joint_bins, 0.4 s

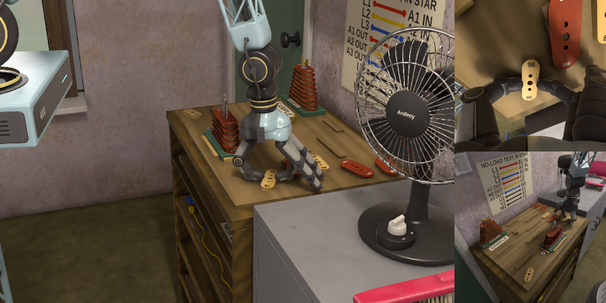R joints -30 49 -17 118 44 13 -5, 617 145 19, 9 -3 -100, 95 -31 10, 24, tips 0 -25 158, 30 111 168, 0 22 159, -30 112 167. Torso joints 645. Camera 443 -1026 642, 6 90 -42, 100 -7 -1

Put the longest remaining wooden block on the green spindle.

115 115 116 133 120 139 134 15 128 128 128 128 127 128 128 127 128 128 123 130 128
